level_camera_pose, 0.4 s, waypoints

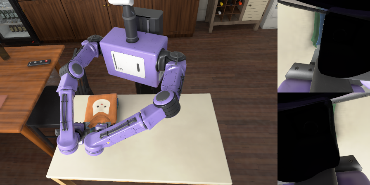R -349 827 489, 4 66 75, -4 75 -66, 22. L -236 827 480, 4 66 75, 4 -75 66, 22. Base. Camera 894, -7 76 64, 100 9 0
R413707372504566575496575434022 L441707370504566575504425566022 B500500500

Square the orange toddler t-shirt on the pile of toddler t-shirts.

R413703366504579561495561421022 L441703364503579561505439579022
